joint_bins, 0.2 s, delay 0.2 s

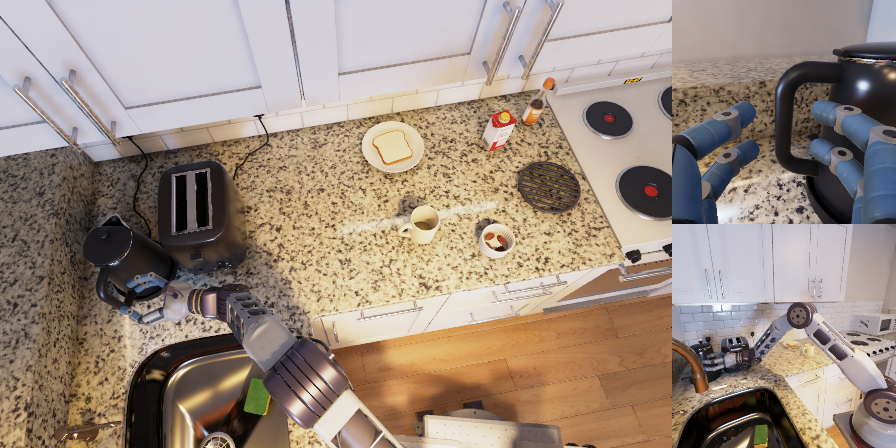R joints 40 43 95 129 58 -58, 1010 -379 159, 100 2 -3, 2 -100 0, 44, tips 18 -30 147, 18 30 146, -18 30 146, -18 -30 146. Torso joints 365. Base. Camera 456 -147 1131, 7 -43 -90, -100 -8 -4

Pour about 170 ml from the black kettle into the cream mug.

124 134 117 130 123 130 89 128 128 128 128 128 128 128 128 128 128 128 128 128 128 128 128
